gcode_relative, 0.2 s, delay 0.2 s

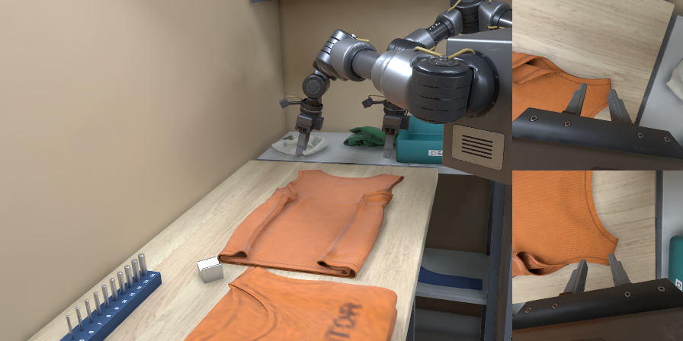R 507 -28 996, 11 9 -99, 64 -77 0, 39. L 718 138 997, 21 17 -96, 64 -77 1, 39. Base. Camera -605 1019 1470, 83 -45 -32, -50 -86 -8

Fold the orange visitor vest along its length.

T1 G91 G1 X-0.6 Y-4.3 Z-18.6 A0.0 B0.0 C-0.3 S38.9
T2 G91 G1 X0.3 Y-9.1 Z-18.4 A-0.1 B0.1 C-0.4 S39.1
